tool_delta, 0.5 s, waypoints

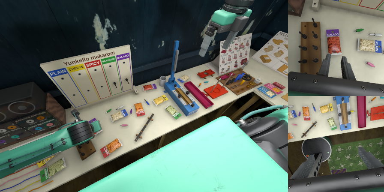R 267 227 415, 0 100 0, 90 0 44, 110. L -275 609 268, -21 86 46, 91 -1 42, 26. Base. Camera 747, 1 78 63, 100 -1 0

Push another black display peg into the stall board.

R500500500500500500500 L418400502500439500500 B500500500
